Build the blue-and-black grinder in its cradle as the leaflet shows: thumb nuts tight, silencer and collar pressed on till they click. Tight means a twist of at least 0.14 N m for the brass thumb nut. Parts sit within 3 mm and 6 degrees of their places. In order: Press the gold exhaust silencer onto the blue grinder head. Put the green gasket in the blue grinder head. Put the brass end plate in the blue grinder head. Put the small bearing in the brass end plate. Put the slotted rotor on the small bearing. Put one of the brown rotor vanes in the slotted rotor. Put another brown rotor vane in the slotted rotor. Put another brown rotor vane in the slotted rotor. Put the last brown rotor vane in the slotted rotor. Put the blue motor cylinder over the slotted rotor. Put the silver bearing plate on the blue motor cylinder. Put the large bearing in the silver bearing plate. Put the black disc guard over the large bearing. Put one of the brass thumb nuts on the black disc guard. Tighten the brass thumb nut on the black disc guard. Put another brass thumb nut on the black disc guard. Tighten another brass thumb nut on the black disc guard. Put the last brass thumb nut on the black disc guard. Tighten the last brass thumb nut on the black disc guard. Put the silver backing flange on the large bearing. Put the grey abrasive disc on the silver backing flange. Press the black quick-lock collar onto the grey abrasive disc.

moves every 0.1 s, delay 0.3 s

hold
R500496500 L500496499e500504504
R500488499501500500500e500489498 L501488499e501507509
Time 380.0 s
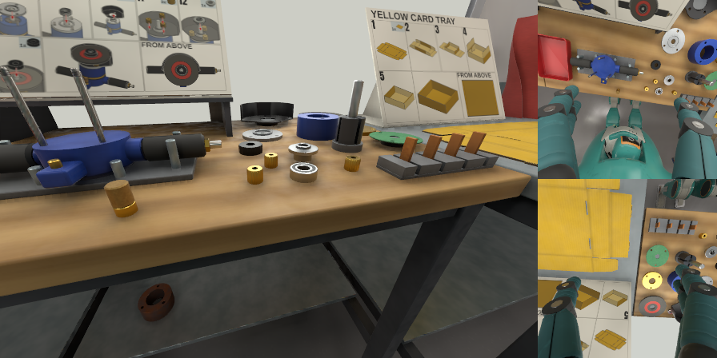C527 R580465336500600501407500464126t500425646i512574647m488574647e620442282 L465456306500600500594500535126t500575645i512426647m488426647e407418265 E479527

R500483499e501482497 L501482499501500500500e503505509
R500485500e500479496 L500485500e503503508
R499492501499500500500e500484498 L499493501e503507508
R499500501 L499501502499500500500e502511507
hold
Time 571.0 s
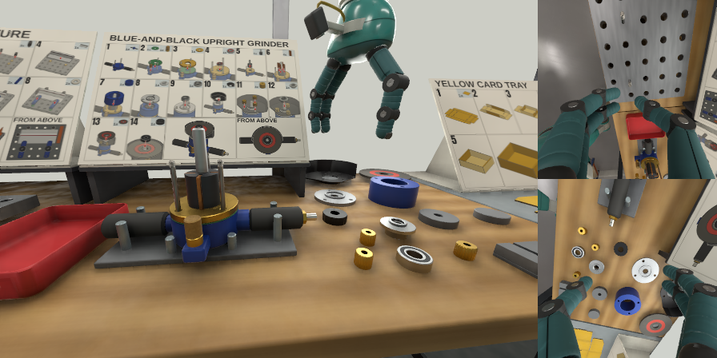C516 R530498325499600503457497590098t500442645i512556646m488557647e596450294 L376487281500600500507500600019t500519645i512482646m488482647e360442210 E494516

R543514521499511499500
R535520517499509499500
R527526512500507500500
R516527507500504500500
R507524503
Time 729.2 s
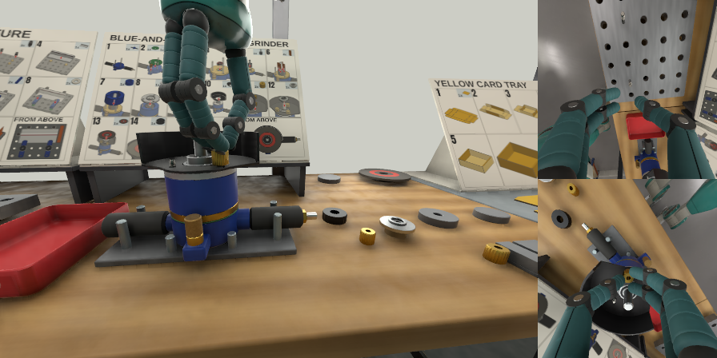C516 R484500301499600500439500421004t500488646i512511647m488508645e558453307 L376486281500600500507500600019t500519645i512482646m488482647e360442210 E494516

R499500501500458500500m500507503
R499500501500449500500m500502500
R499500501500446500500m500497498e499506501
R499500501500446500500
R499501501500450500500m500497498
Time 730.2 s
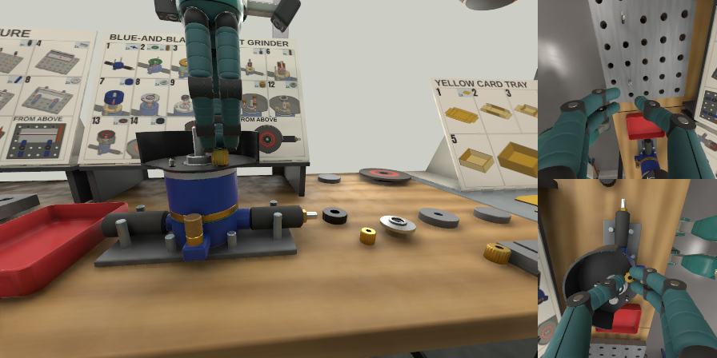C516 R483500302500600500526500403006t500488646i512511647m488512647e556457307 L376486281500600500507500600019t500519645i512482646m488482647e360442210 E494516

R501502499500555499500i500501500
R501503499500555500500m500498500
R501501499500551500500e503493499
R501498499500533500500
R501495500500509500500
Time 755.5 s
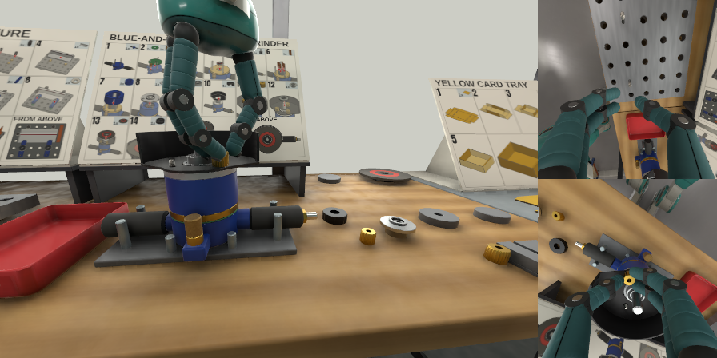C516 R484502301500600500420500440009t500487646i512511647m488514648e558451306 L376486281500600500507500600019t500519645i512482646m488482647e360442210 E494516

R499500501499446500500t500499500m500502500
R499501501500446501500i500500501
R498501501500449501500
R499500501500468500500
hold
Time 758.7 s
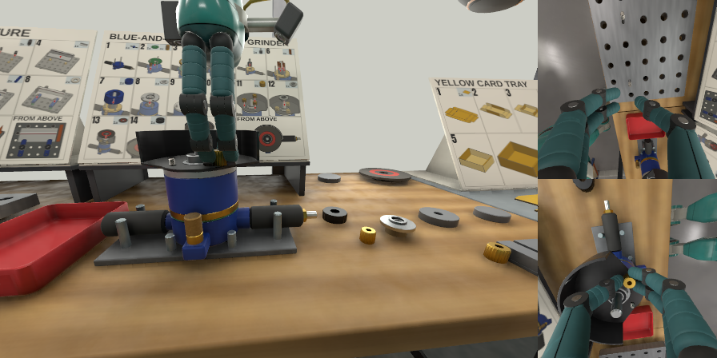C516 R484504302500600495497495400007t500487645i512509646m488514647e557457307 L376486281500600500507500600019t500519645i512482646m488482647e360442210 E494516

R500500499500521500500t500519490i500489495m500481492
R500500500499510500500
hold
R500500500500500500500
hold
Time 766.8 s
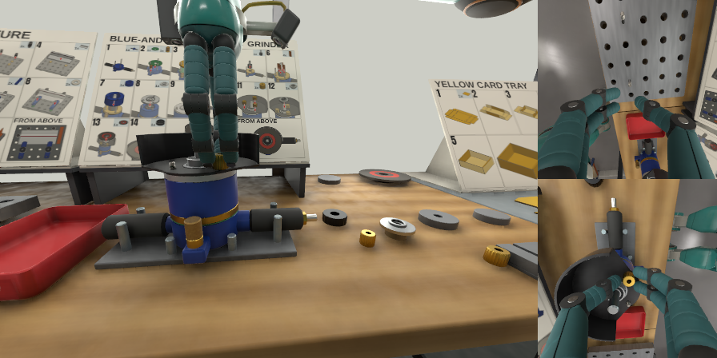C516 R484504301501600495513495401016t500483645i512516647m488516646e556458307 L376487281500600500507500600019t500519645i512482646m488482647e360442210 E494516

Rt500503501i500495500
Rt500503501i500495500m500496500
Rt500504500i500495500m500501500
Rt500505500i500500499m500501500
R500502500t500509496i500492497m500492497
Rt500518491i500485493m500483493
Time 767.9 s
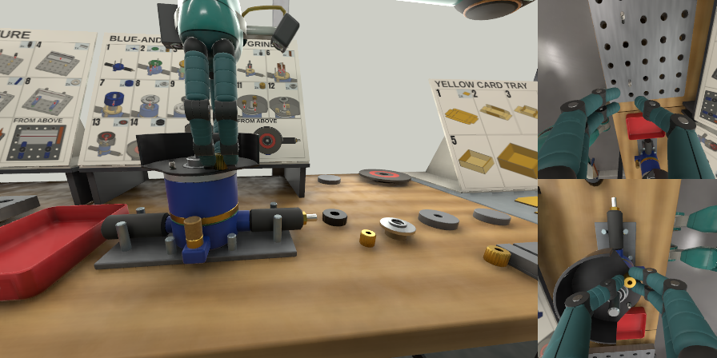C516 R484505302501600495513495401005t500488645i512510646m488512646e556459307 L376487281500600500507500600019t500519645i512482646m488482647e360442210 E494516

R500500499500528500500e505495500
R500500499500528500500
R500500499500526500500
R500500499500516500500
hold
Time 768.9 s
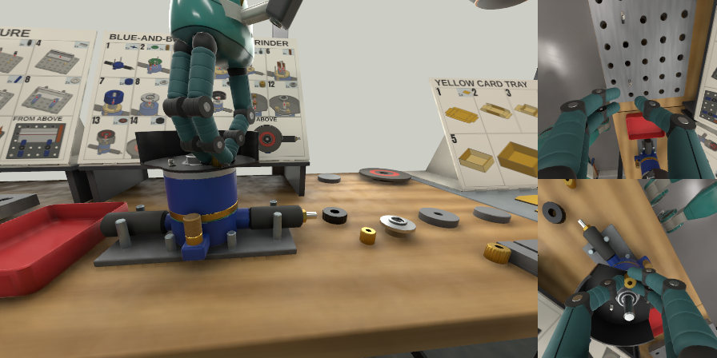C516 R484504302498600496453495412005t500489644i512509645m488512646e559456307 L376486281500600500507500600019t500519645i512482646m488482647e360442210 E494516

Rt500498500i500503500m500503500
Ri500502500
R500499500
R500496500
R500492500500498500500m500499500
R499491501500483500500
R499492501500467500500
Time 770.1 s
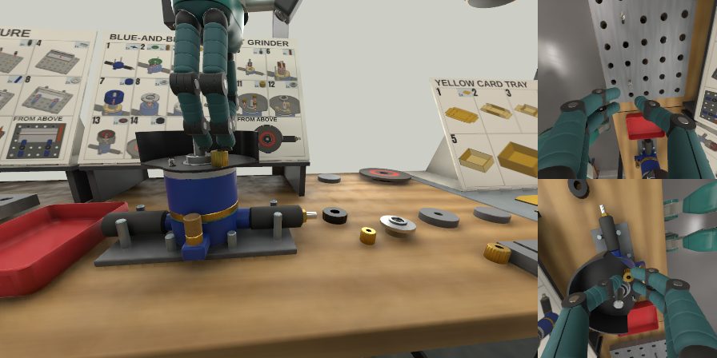C516 R484500302500600495499495400012t500485645i512513646m488515646e557456307 L376486281500600500507500600019t500519645i512482646m488482647e360442210 E494516

Ri500501500
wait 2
R500504501
R501508501
R501509500
R500508500
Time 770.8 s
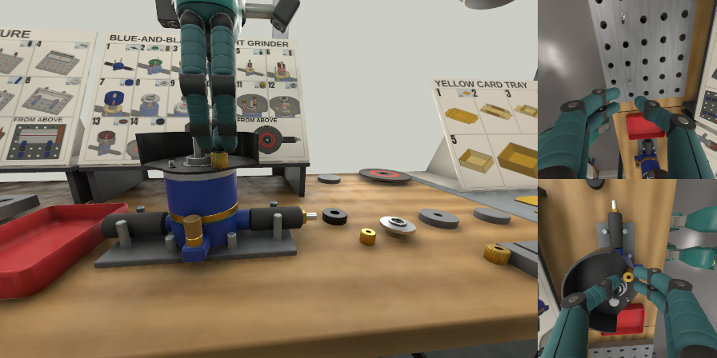C516 R483501302501600495513495401016t500483646i512516647m488516646e556456307 L376486281500600500507500600019t500519645i512482646m488482647e360442210 E494516

R500506500
hold
hold
Rt500505500i500495500m500496500
hold
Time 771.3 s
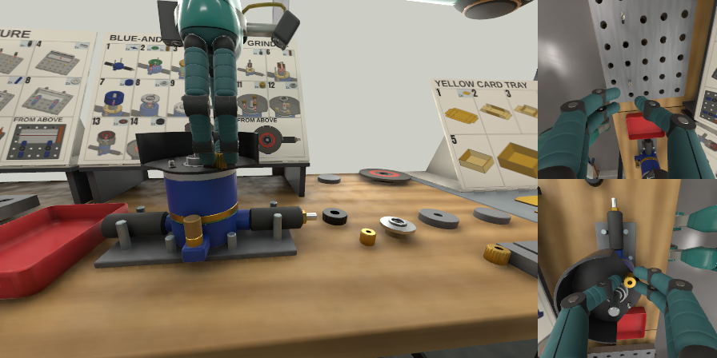C516 R484504302501600495513495401016t500483646i512516647m488516646e556459307 L376486281500600500507500600019t500519645i512482646m488482647e360442210 E494516

R500501500t500505500i500495500m500499500
Rt500505500i500495500m500501500
Rt500505498i500496499m500496499
Rt500514493i500489495m500487495
Rt500523487i500482491m500479491
Rt500523487i500482491m500479491
R500500500500506500500t500517492i500488495m500484494
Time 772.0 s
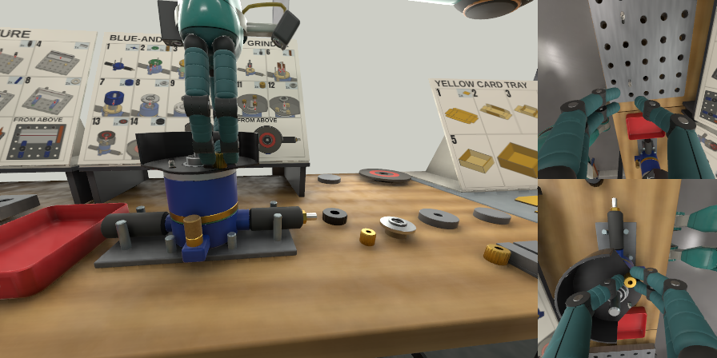C516 R484504302501600495513495401009t500488646i512512647m488515647e556458307 L376486281500600500507500600019t500519645i512482646m488482647e360442210 E494516

R500500499500517500500i500490496
R500500499500525500500
R500500499500527500500t500518491m500483493e505496500
R500500499500527500500t500520489i500488494m500481491
R500500499500528500500t500523487i500487493m500478490
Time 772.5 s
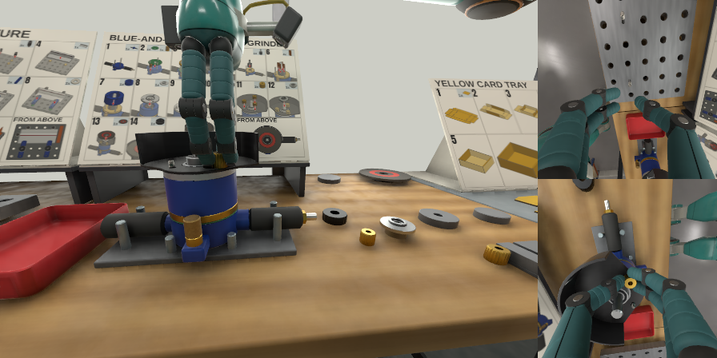C516 R484504302500600495496495400005t500489645i512508645m488514646e557459307 L376486281500600500507500600019t500519645i512482646m488482647e360442210 E494516

R500500499500522500500t500524486i500487493m500477489
R499500499500511500500i500489494
Ri500490495
hold
hold
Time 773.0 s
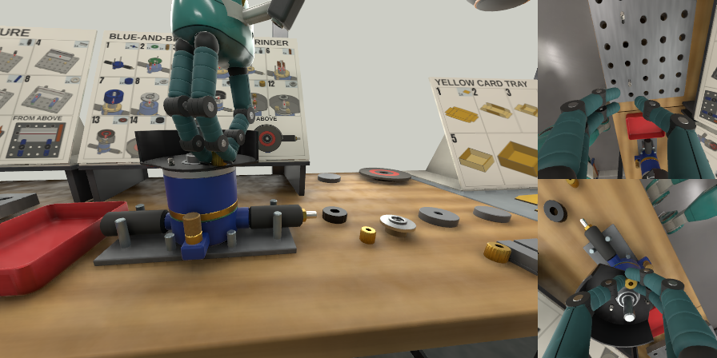C516 R484504302498600496453495412003t500490644i512505644m488514647e559457307 L376486281500600500507500600019t500519645i512482646m488482647e360442210 E494516

Rt500512494i500496498m500487495
Rt500500501i500499500m500499500
Rt500498500i500501500m500501500
Rt500498500i500503500m500503500
Rt500498499
hold
Ri500503500
hold
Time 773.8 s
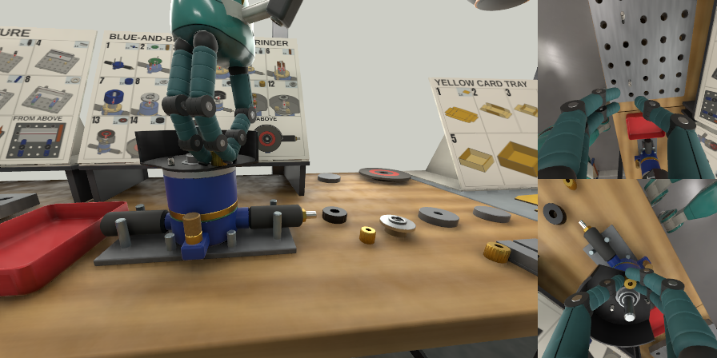C516 R484504302498600496452495412007t500487644i512506644m488517647e559456307 L376486281500600500507500600019t500519645i512482646m488482647e360442210 E494516

R498497501
R498493501
R499490501500491501500i500501500m500498500
R499490501500474501500
R499493501500462500500i500501500e495499500
R498497501500459500500t500498501i500504502e493499500
R499499501500468500500i500505502
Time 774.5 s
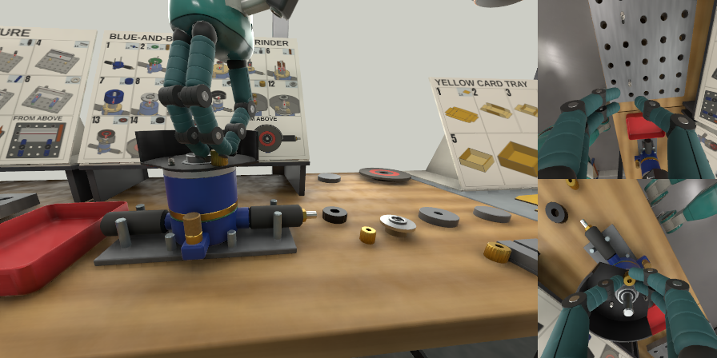C516 R484502302497600496457495410011t500486644i512510644m488518647e559456307 L376486281500600500507500600019t500519645i512482646m488482647e360442210 E494516

R500500500500484500500t500497501
Ri500503501
hold
hold
R500504500
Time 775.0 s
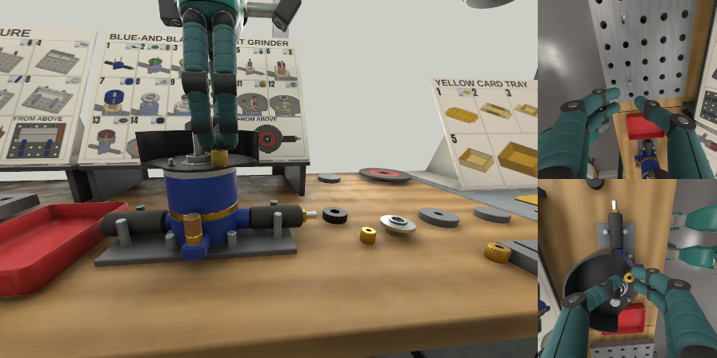C516 R484500302500600495513495401013t500484645i512514646m488516647e557456307 L376486281500600500507500600019t500519645i512482646m488482647e360442210 E494516

R500508500i500501500
R500510499
R500509499
hold
R500502500
hold
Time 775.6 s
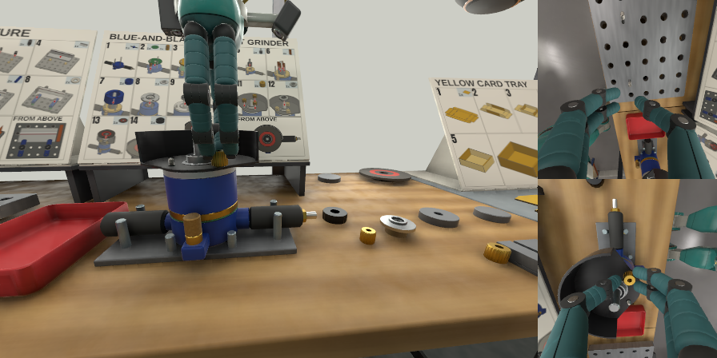C516 R484503302500600495513495401016t500483645i512516646m488516647e557458307 L376486281500600500507500600019t500519645i512482646m488482647e360442210 E494516

hold
Rt500504501i500496501m500495500
hold
Ri500495500m500495500
R500501500t500503500i500494500m500500499
R500501500500506500500t500500499i500494499
R500501500500517500500t500506498i500496499m500494498
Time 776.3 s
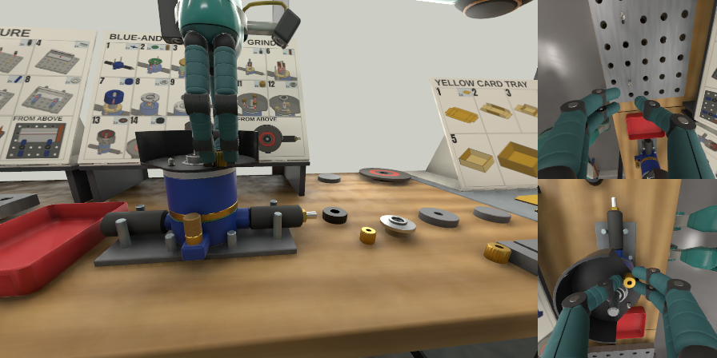C516 R484504302500600495513495401013t500484645i512515647m488515647e557458307 L376486281500600500507500600019t500519645i512482646m488482647e360442210 E494516

R501501500500525499500t500516493i500489495m500485495
R501501500499528500500t500525487i500483491m500479491
R501501499499528500500t500520490i500487493m500483493
R500500499500528500500t500520490i500487494m500482493e504495499
R500500499500521500500t500522489i500487494m500479491
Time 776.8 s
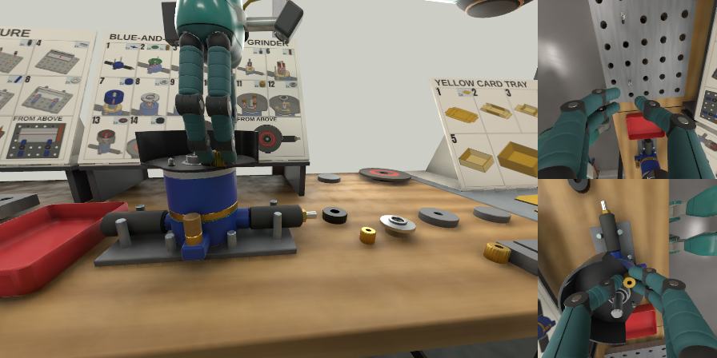C516 R484504302500600495491495400007t500487645i512510647m488513647e557458307 L376486281500600500507500600019t500519645i512482646m488482647e360442210 E494516

R499500499500510500500t500524487i500486493m500477489
R499500500t500525486i500486493m500475488
hold
hold
Rt500513494i500493497m500487495
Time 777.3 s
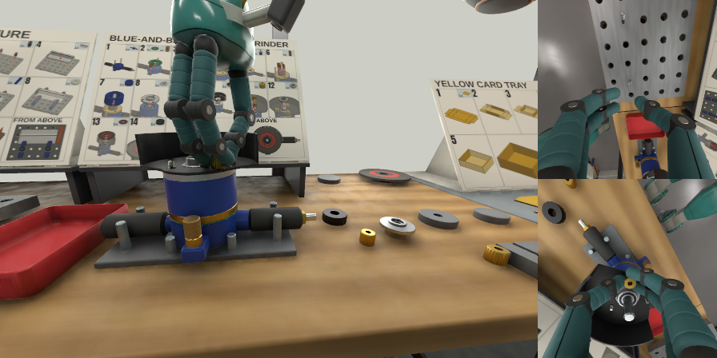C516 R484505302497600496453495412004t500489645i512506645m488513647e559457307 L376486281500600500507500600019t500519645i512482646m488482647e360442210 E494516

Rt500499500i500500501m500499500
Rt500498500i500502500m500501500
Rt500498500i500503500m500503500
Rt500498499i500503499m500503499
Rt500498500
R499500500t500498500i500502500m500502500
Rt500498500i500502500m500500501
R499498500
R500494500m500499500
R500491501500491500500t500501500
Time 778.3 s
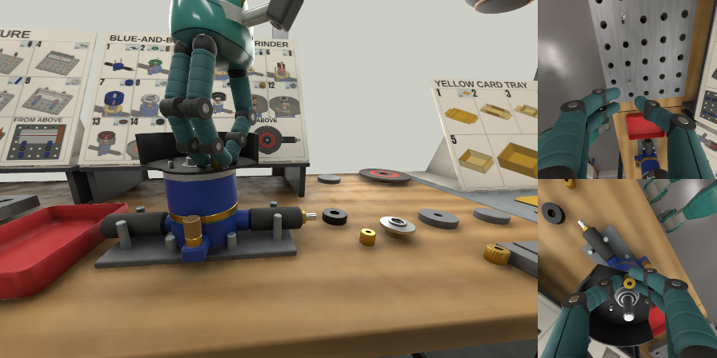C516 R484505301497600495453495412012t500485645i512510645m488518647e559457307 L376486281500600500507500600019t500519645i512482646m488482647e360442210 E494516

R500490501500474500500
R499493501500462500500i500502500
R499497501500459500500t500499501i500503501
R499500500500468500500i500504501e495499500
R499501500500485500500m500499500
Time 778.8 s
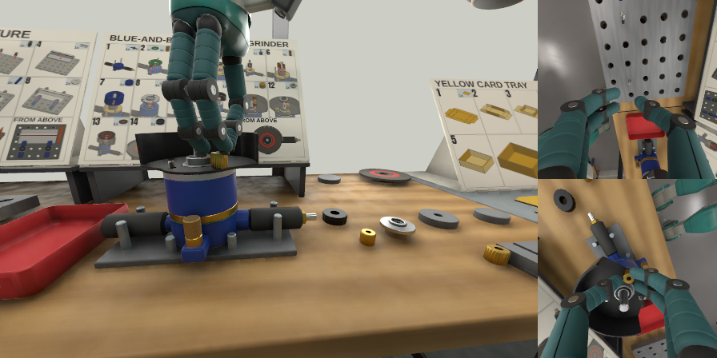C516 R484501302499600495477495403012t500485644i512511645m488517647e558456307 L376486281500600500507500600019t500519645i512482646m488482647e360442210 E494516

hold
hold
R500504500500500500500
R500508500
R500510500
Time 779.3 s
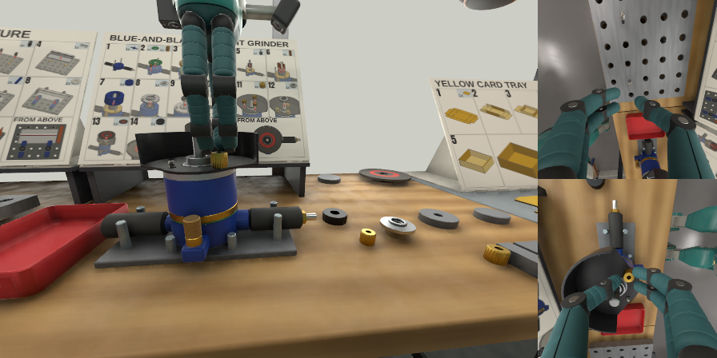C516 R483500302501600495513495401015t500483645i512515646m488516647e556456307 L376486281500600500507500600019t500519645i512482646m488482647e360442210 E494516

R500509500
hold
R500502500t500499500
hold
hold
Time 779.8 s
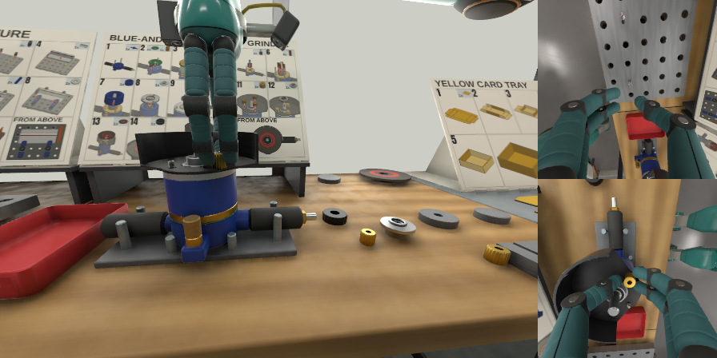C516 R483504302501600495513495401015t500484645i512515646m488516647e556459307 L376486281500600500507500600019t500519645i512482646m488482647e360442210 E494516

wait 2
Rt500503501i500496501m500494500
Rt500504501
Ri500495500m500497499
Rt500505500i500494500m500499499
Rt500502499i500498499m500496498
Rt500512495i500491496m500487496
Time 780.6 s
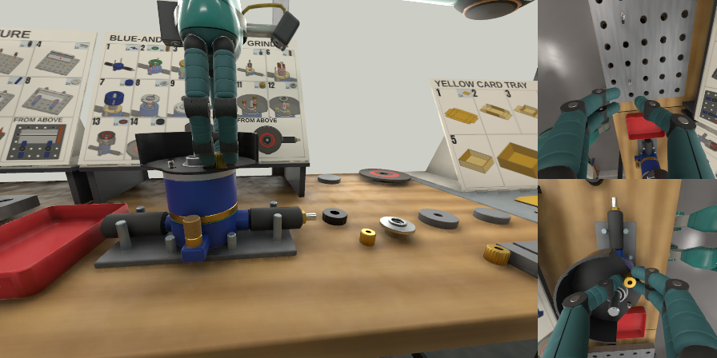C516 R483504302501600495513495401011t500485646i512513647m488514648e556459307 L376486281500600500507500600019t500519645i512482646m488482647e360442210 E494516

Rt500521489i500483492m500479492
Rt500526485i500479489m500475489
hold
Ri500481491
Ri500483492
hold
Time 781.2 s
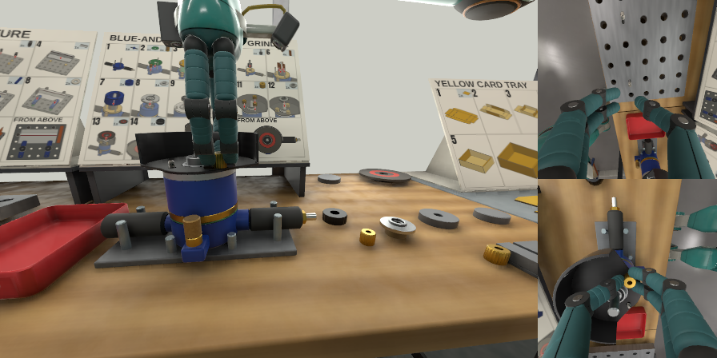C516 R483504302501600495513495401006t500488645i512509646m488512647e556459307 L376486281500600500507500600019t500519645i512482646m488482647e360442210 E494516

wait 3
R500501500500509500500
R501501500500517500500
R501500500500520500500
R500500500500520500500i500485493m500475488
R500501500500513500500
hold
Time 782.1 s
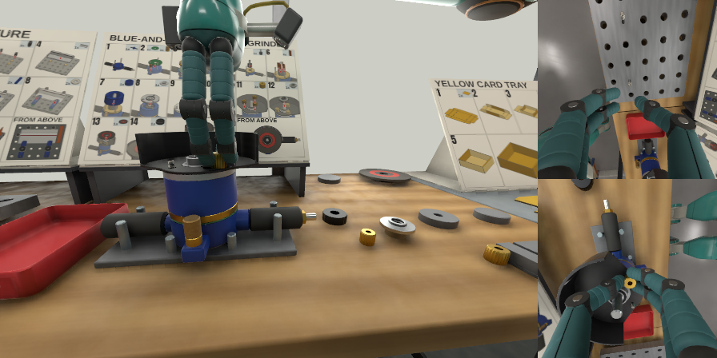C516 R484505302500600495501495400004t500489644i512507645m488513647e557459307 L376486281500600500507500600019t500519645i512482646m488482647e360442210 E494516

Ri500489494m500474487
Ri500494496
R499501500500501499500
R499501499500509499500i500495498m500473486
R499501499501517500500
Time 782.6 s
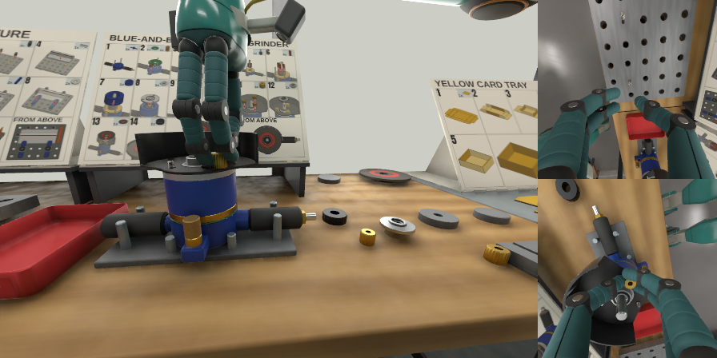C516 R484505302498600495482494402001t500489644i512501643m488513647e558459307 L376486281500600500507500600019t500519645i512482646m488482647e360442210 E494516

R500501499501520500500
R500501499500519499500i500497499
R499501500500512499500
R499501500500505500500
hold
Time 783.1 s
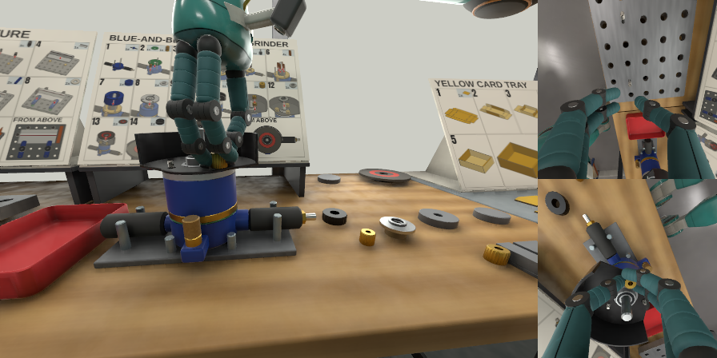C516 R484505302497600495459495409001t500489644i512501643m488513647e559458307 L376486281500600500507500600019t500519645i512482646m488482647e360442210 E494516

Rt500524486i500498499m500472485
hold
hold
hold
Ri500499500m500471485
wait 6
Ri500500501m500470484
hold
hold
hold
hold
Rt500522488m500474487
Rt500510495m500487495
Rt500499500m500500501
Rt500498500i500502500m500502500
Rt500497500i500504500m500503500
Rt500497499i500505500m500504499
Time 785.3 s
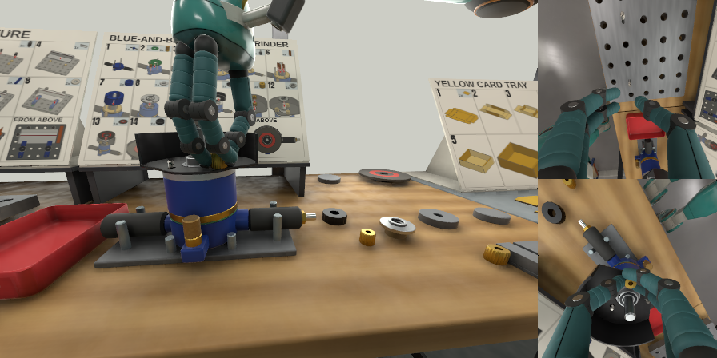C516 R484505302497600495453494412002t500489644i512501644m488514648e559458307 L376486281500600500507500600019t500519645i512482646m488482647e360442210 E494516

Rt500498500i500505501m500503500
Rt500498500i500505501m500503500
R498500500i500506501
R498497500i500506502
R498493500500499500500i500506502
R497490501500488500500t500501500m500500501
R496489502500472500500t500502500i500502501m500499500e493495500
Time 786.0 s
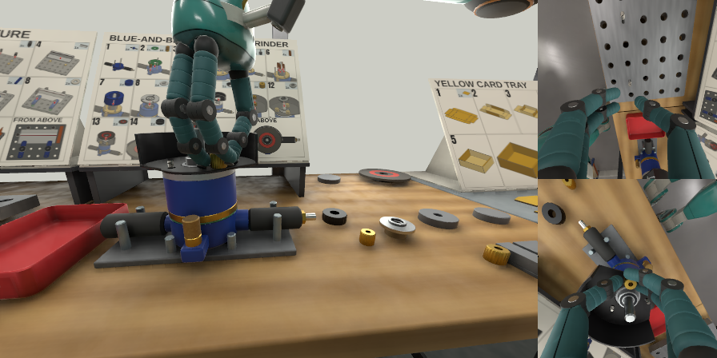C516 R484505302497600495452495412009t500485644i512504643m488518647e559458307 L376486281500600500507500600019t500519645i512482646m488482647e360442210 E494516

R497493501500463500500i500500501e493496500
R499497500500462500500i500499500
R499499500500473500500t500499501i500504501m500498500
R499501500500488500500t500498501
Rt500497501i500505500m500498499
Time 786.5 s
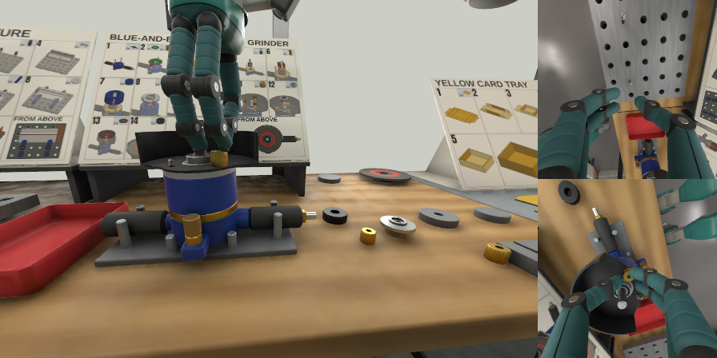C516 R483500302499600495485494401011t500486644i512510645m488519647e557456307 L376486281500600500507500600019t500519645i512482646m488482647e360442210 E494516

R501500500i500504500
hold
Ri500502501
hold
R500503500
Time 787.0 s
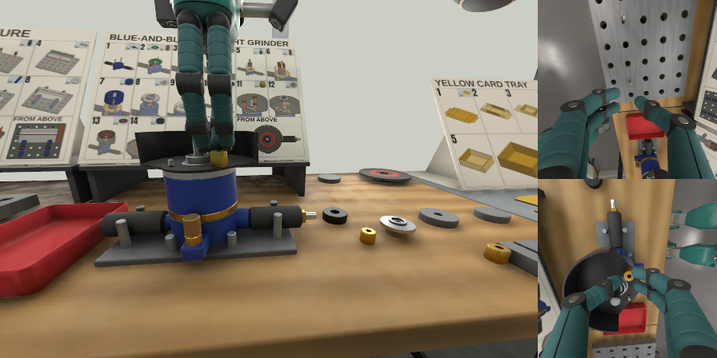C516 R483500302501600495510495401014t500484645i512514646m488516647e556457307 L376486281500600500507500600019t500519645i512482646m488482647e360442210 E494516

R500507500
R500509499
R500509499
R500507500
hold
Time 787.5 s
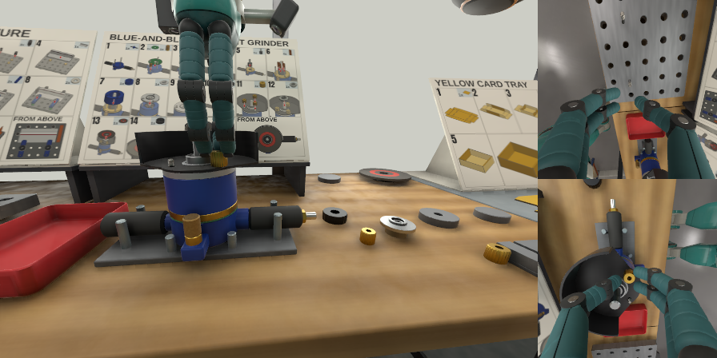C516 R483502302501600495510495401016t500483645i512516647m488516646e556457307 L376486281500600500507500600019t500519645i512482646m488482647e360442210 E494516

hold
Rt500499501
Rt500500501i500498500m500499500
Rt500503501i500495500m500496500
Rt500504501i500495500
Rt500505500i500494500m500496500
Rt500506500i500499500m500501500
Rt500503499i500497499m500498499
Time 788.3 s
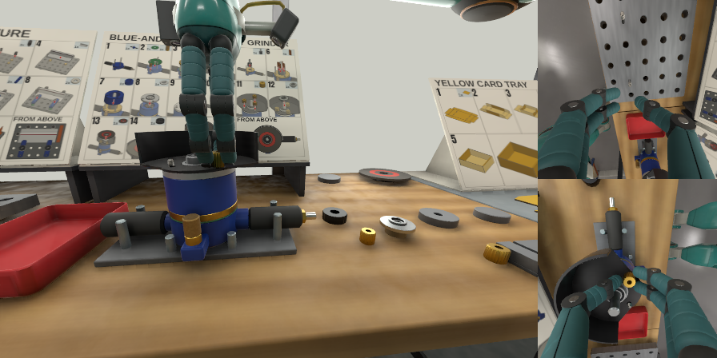C516 R483504302501600495510495401014t500484645i512515647m488515646e556459307 L376486281500600500507500600019t500519645i512482646m488482647e360442210 E494516

Rt500513494i500489495m500490496
Rt500521488i500481491m500481492
Rt500526485i500478489m500478490
hold
hold
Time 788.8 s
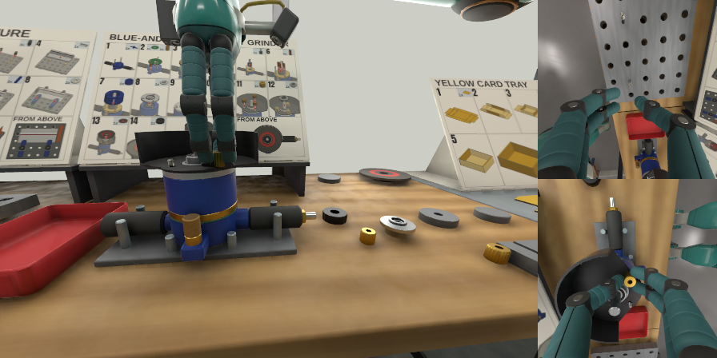C516 R483504302501600495510495401007t500488645i512512647m488513646e556459307 L376486281500600500507500600019t500519645i512482646m488482647e360442210 E494516

hold
R500500499500507500500
R500500499500514500500
R500500499500517500500
R500500499500517500500
R500500499500517500500
R499500499500516500500
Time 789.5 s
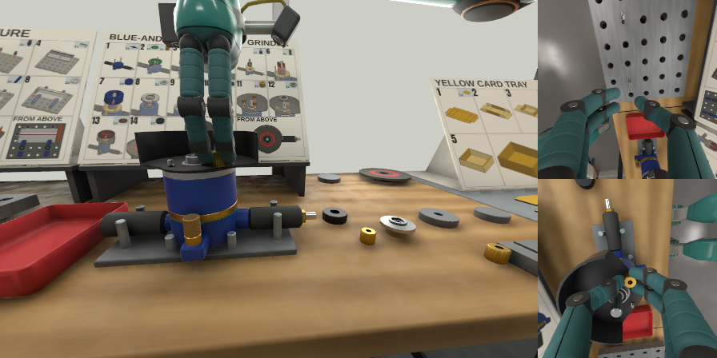C516 R483504302500600495500495400005t500489645i512510646m488512646e556459307 L376486281500600500507500600019t500519645i512482646m488482647e360442210 E494516

R499500500500511500500
Ri500483492m500479490
hold
hold
R498500500500506500500
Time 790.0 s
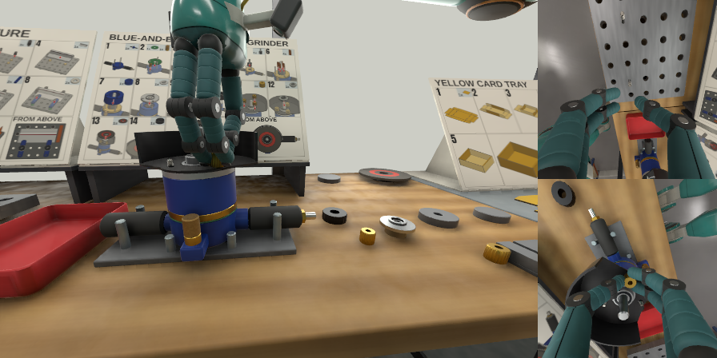C516 R484504302499600495473495404004t500489645i512508646m488513646e557459307 L376486281500600500507500600019t500519645i512482646m488482647e360442210 E494516

R498500500500512500500e501497500
R498500500500514500500
R497500501500514500500
R497500501500509501500
Ri500486493m500477489
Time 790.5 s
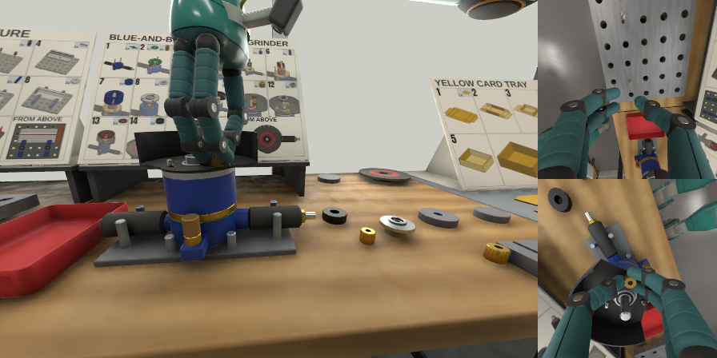C516 R484504302499600495464495407004t500489645i512508645m488513646e558458307 L376486281500600500507500600019t500519645i512482646m488482647e360442210 E494516

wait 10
Ri500488494m500476488
hold
Rt500515493i500492497m500485494
R498500500t500503499i500499499m500497499
R499498500t500499500i500501500m500501500
R499495500t500498500i500502500m500502500
R498491501500494500500t500497500i500503500m500503500
R498489501500478500500t500498499
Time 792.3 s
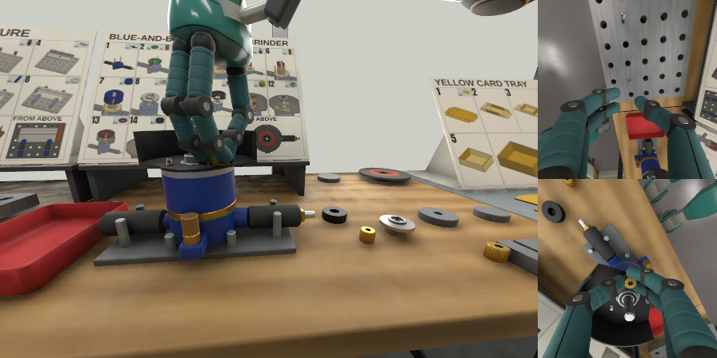C516 R484504302497600495453495412005t500489645i512507646m488514647e558458307 L376486281500600500507500600019t500519645i512482646m488482647e360442210 E494516

R498491501500465500500i500501499e494495499
R499496500500459500500t500499500i500504500m500499500
R499499500500465500500
R499501500500481500500t500499501i500504501
Rt500499501i500503501
